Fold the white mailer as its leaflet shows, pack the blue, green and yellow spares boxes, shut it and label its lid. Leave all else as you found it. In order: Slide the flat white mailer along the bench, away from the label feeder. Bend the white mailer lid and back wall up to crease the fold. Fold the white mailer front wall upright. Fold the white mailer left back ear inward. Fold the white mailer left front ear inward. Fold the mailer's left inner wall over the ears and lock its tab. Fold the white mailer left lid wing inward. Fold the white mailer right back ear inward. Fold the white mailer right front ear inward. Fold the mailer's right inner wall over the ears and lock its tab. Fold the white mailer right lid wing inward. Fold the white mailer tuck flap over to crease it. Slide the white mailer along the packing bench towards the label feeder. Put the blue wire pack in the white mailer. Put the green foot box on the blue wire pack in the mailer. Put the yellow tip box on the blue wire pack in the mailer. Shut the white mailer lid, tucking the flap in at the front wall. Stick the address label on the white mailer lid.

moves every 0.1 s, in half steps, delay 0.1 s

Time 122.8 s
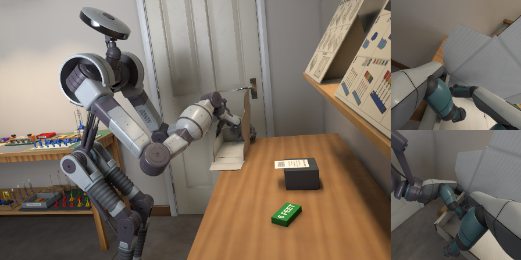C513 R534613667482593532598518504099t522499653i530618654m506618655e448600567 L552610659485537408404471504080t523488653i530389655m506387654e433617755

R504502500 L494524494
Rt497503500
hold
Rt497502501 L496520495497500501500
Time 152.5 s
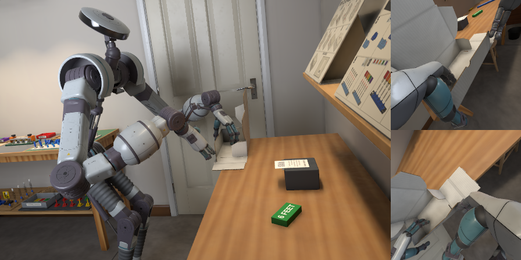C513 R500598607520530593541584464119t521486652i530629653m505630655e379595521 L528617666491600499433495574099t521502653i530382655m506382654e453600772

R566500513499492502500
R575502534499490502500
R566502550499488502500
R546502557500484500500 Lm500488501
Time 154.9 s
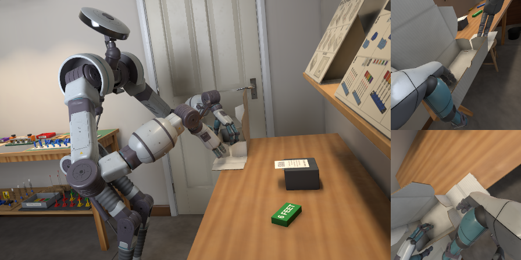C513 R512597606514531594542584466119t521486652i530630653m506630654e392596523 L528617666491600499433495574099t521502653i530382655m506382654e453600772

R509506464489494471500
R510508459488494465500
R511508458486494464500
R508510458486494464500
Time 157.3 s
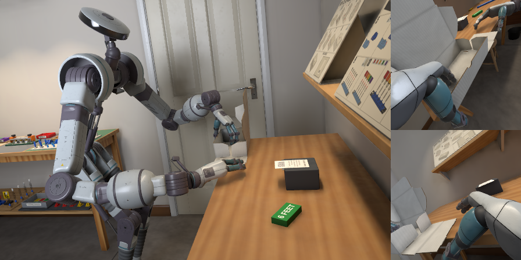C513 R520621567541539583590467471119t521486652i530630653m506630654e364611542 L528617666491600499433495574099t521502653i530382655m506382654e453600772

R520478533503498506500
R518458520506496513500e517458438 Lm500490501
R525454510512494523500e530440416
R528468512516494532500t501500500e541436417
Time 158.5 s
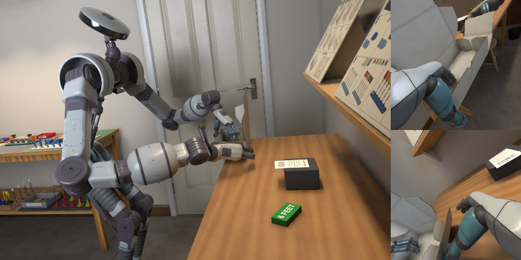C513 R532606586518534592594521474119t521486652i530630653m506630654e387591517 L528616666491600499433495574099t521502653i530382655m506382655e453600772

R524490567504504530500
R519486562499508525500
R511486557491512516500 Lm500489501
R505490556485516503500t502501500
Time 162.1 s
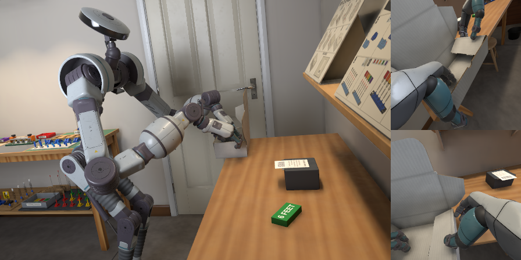C513 R530603608524580555583513446057t530518654i530597655m506594654e408597528 L528617666491600499433495574099t521502653i530382655m506382654e453600772

R500508504479498513500t492508499i500494499m500498499
R500510504479498513500t493517498i500487498m500494499
R500510504479500513500t494523496i500484497m500493498
R500510504480502514500t493519497i500487498m500496499 Lm499492502
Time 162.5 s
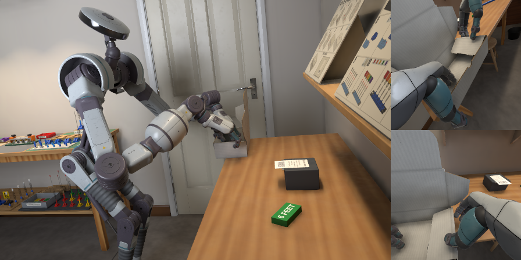C513 R529603608517588544582512443049t530522653i529593654m506590654e417594530 L528617666491600499433495574099t521502653i530382655m506382654e453600772

R502510504480502514500t492513498i501492499m500501500 Lm499492503
R502512504481500512500t491506499i501498500m500503501
R502514504482498511500t491502500i501500500m500504501
R501514503486498508500t491499500i501501500 Lm500492502
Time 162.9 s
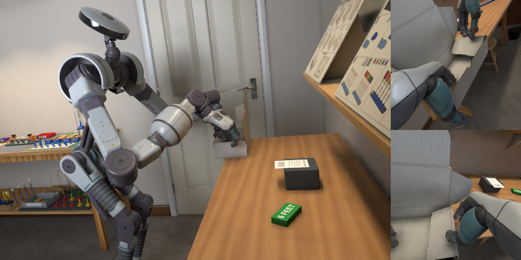C513 R528602609512594533579511439039t531529652i529589654m506589653e425593533 L528616666491600498433495574099t521502653i530382655m506382655e453600772

Rt491497500i501502500
Rt491496501m500502501
R501516498498496503500t491495501i500502501 Lm499492501
hold
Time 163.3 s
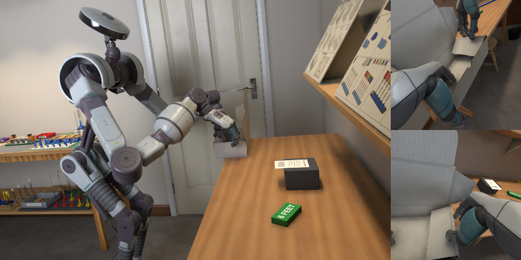C513 R528602609510595529578511438041t531530652i530590654m506592654e427593534 L528616666491600498433495574099t521502653i530382655m506382655e453600772

Rt491494501
Ri500501500
R502518501495506504500t491494500i501502500m500501500
R504518505494516506500t491493500i501503500m500502500
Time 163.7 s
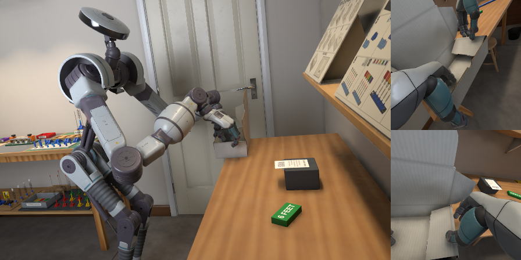C513 R528602609510595529578511438044t530528653i529592655m506593655e428593534 L528616666491600498433495574099t521502653i530382655m506382655e453600772

R507518508490522506500t492492500i500504500m500503500e530508531
R507520511486524501500t493493501e534506533
R507522511478522494500t494495501
R505526512472520488500t494497500
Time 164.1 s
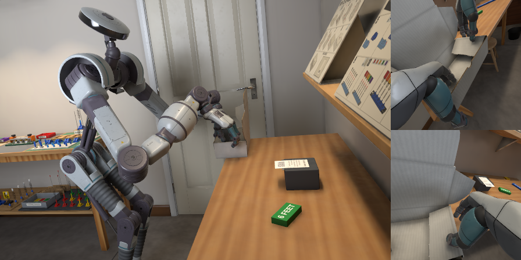C513 R529602610512597523568509427054t525521653i530596655m506595655e433594539 L528616666491600498433495574099t521502653i530382655m506382655e453600772

R505526512467518485500 Lm500492501
R507526511468516484500
R512522511473512487500t497503500e492552569
R507522504477512491500e457592607
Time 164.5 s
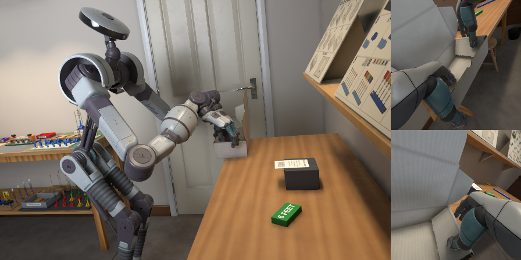C513 R531605612525597499556485419060t520516653i530596655m506596655e438598549 L528617666491600499433495574099t521502653i530382655m506382654e453600772

R502524501481512493500t499503500i500499500e456582597
R502524501475512490500t501505500i500497500m500499500e479538552
R506526501470508487500t501503500i501500500m500501500e496512523
R505526499470498487500t501503500i500501500e486510504 Lm499493502
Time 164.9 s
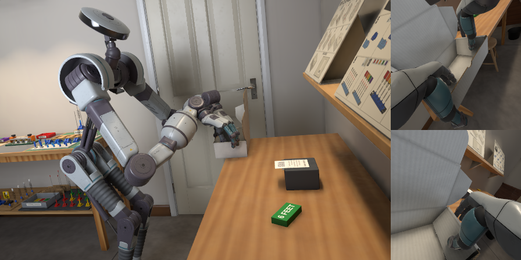C513 R531607612531593484547469417056t521518654i529595655m506596655e432608563 L528617666491600499433495574099t521502653i530382655m506381654e453600772

R503522495477482491500m500501500e461514484
R496518491484468495500t500503499e439516469
R494514487490462497500e433508452
R495514485492462498500
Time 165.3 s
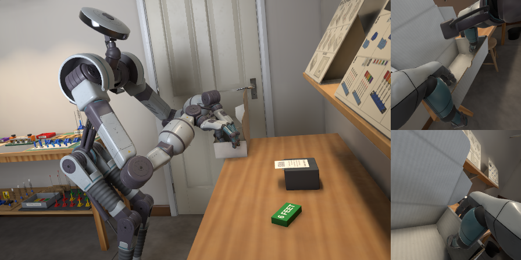C513 R531609612541588476555456429057t525519653i529597655m506597655e424611558 L529617666491600498433495574099t521502653i530382655m506382654e453600772

R498514483492460498500t494502500 Lm498493502
R498512483495460501500t489503500i501498500
R501510482496460507500t488503500e465460413
R504506481497462510500t486503500
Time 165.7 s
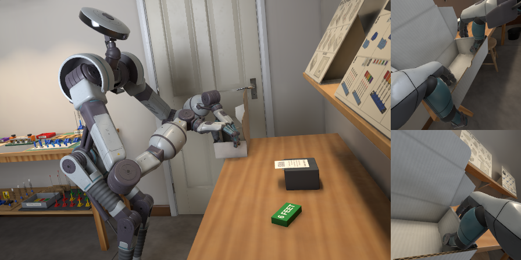C513 R531609611547587485570453445058t536519653i528598655m506597655e416606545 L528617666491600498433495574099t521502653i530382655m506382654e453600772

R505502484498468515500t481503500i503496500
R503500488501478514500t478503499
R502502492498486511500t476502499
Rt477502498i504496500
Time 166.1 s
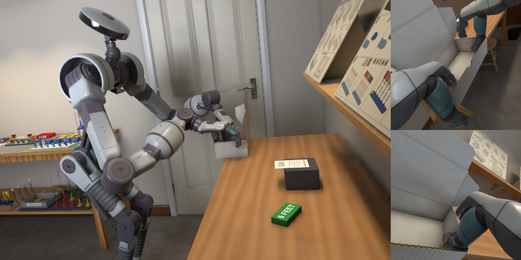C513 R531609609543590493579458455057t533520654i528598655m506597655e416602538 L528617665491600498433495574099t521502653i530382655m506381654e453600772

Rt475502497
Rt474502497i504494500
R499504495500488504500t472502496i505494499 Lm497495502
R505508491498494499500t471502496
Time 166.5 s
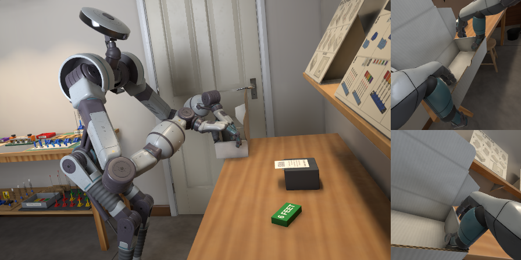C513 R531609609543590491578458454056t529520653i528598655m506597655e416603539 L528617665491600498433495574100t521502653i530382655m507381654e453600772

R510512490496500495500t471503496i505494499
R511510493496510500500t472503496i505494500 Lm497496502
R509508496495520504500t473504496e526512536
R510506499496526507500e537514547 Lm497498502
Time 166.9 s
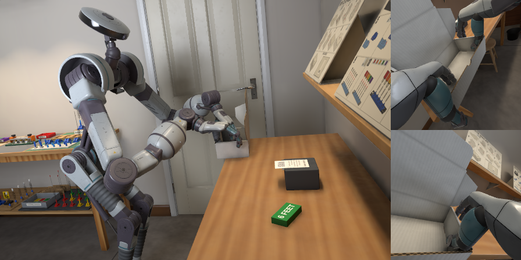C513 R533609608544589487572457445057t523518653i531595654m506597655e419606547 L528617665491600498434495575100t521502653i530382655m506379654e453600772

R509504501498526511500t477505496i502497500
R508496498504520516500 Lm496499502
R507484492511512520500t484506497i501499500
R503468488516500516500t488507498i501501500 Lm496500502
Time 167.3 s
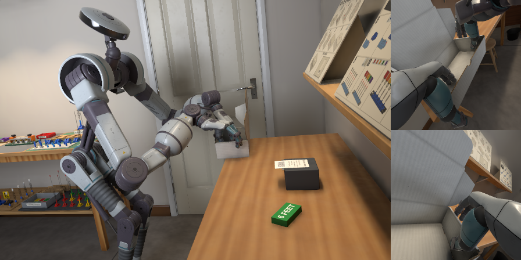C513 R534608609535592483562463430057t510516652i533592655m506597655e427609558 L528617665491600498434496575100t521502653i530382655m506380654e453600772

R496458486520490509500t491510498
R493462484521478500500t494511498i500502500
R494470487521472496500t496513498i497503500e458492448 Lm496501503
R497482489517466494500t497513498e450488439
